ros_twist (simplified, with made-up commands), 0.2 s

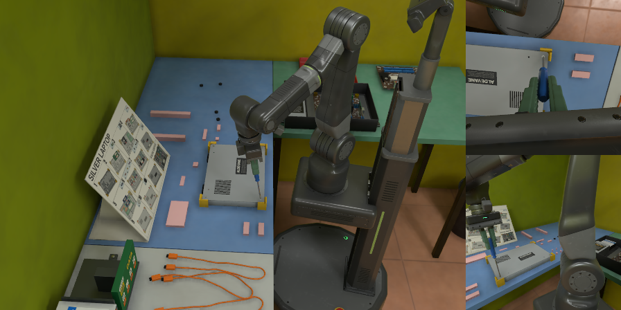R 285 238 172, -13 -6 -99, -35 94 -2, 13. Base. Camera 95 1314 1151, 18 -74 -65, -97 -24 0

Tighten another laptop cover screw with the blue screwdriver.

twist: {linear: {x: 0.002, y: -0.004, z: 0.005}, angular: {x: -0.27, y: -0.12, z: -2.00}}
gripper: {position: 0.004}
cmd_vel: {linear: {x: 0.000, y: 0.000}, angular: {z: 0.00}}
